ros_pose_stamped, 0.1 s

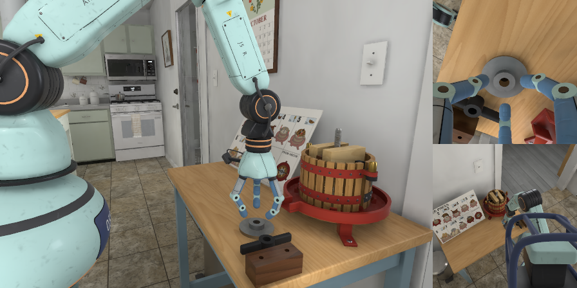R 444 -60 54, -1 0 -100, 100 0 -1, 50, tips 0 -33 146, 28 17 146, -28 17 147. Base. Camera 149 -559 351, 35 91 -22, 93 -37 -2
pose: {position: {x: 0.4444, y: -0.0598, z: 0.0535}, orientation: {x: -0.706, y: -0.708, z: 0.006, w: 0.004}}
gripper: {position: 0.0499}
thumb: {thumb_x: 0.0000, thumb_y: -0.0333, thumb_z: 0.1463}
index: {index_x: 0.0281, index_y: 0.0168, index_z: 0.1461}
middle: {middle_x: -0.0283, middle_y: 0.0167, middle_z: 0.1468}
base: {forward: 0.0000, left: 0.0000, turn_left: 0.000}

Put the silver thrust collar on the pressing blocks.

pose: {position: {x: 0.4456, y: -0.0617, z: 0.0445}, orientation: {x: -0.706, y: -0.708, z: 0.001, w: 0.005}}
gripper: {position: 0.0498}
thumb: {thumb_x: 0.0000, thumb_y: -0.0331, thumb_z: 0.1463}
index: {index_x: 0.0276, index_y: 0.0164, index_z: 0.1465}
middle: {middle_x: -0.0282, middle_y: 0.0166, middle_z: 0.1469}
base: {forward: -0.0001, left: 0.0000, turn_left: 0.000}
